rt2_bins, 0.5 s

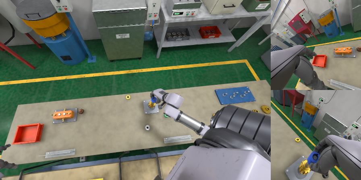R 294 -345 198, 5 13 -99, 94 -35 0, 31, tips 15 24 124, 23 70 126, 5 70 125, -12 42 56, -28 39 51. L 592 425 359, 0 0 -100, -100 0 0, 96, tips 15 12 123, 26 -105 124, 5 -106 125, -16 -106 122, -40 -102 103. Base. Camera 201 -43 990, 29 -30 -91, -72 -69 0

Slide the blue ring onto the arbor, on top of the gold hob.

0 128 128 99 128 128 128 211 128 128 128 128 128 128 128 128 128 128 128 128 128 128 128 128 128 128 128 128 128 0 128 128 128 128 128 128 128 128 128 128 128 128 128 128 128 128 128 128
